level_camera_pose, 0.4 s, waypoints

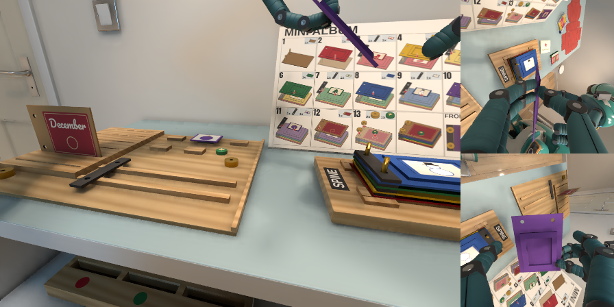R 147 -72 232, -58 72 37, -61 -69 38, 113, tips 0 -66 145, 12 64 147, -12 65 147. L 126 -76 328, 63 67 -39, 56 -75 -35, 0, tips 0 7 144, 12 -7 147, -12 -7 146. Base. Head 30 21. Camera 1020, 0 36 93, 100 0 0
R537482308442572537439431538113t500500500i500500500m500500500 L531481332563567461556425465000t500500500i500500500m500500500 B500500500 E500500

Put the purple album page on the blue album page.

R531489313440570539440429536113 L531481332564566461556425465000t500484492i500519490m500517491
